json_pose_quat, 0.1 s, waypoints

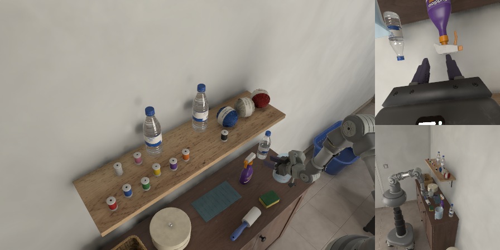R 594 -156 1047, 89 0 -45, 0 100 0, 42. Camera 169 714 2111, 58 -45 -68, -62 -79 0
{"arm": {"position": [0.594, -0.156, 1.047], "rotation": [0.525, 0.001, 0.851, 0.000], "gripper": 0.042}}

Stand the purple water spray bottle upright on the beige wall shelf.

{"arm": {"position": [0.600, -0.148, 0.997], "rotation": [0.573, -0.049, 0.817, 0.035]}}
